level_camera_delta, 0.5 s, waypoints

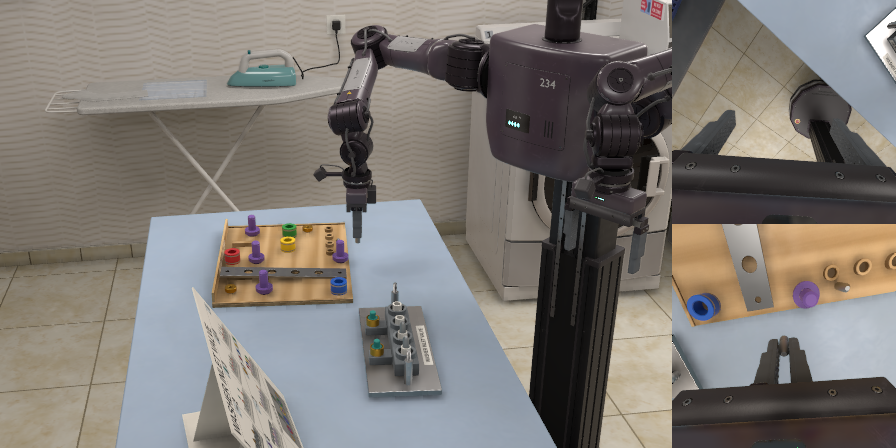R 35 894 1911, 0 100 0, 5 0 100, 11. L 430 664 1317, 0 100 0, -67 0 74, 110. Base. Camera 1861, -1 42 91, 100 2 0

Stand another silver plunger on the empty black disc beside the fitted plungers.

R545480316500500500497 L501500499 B500500500
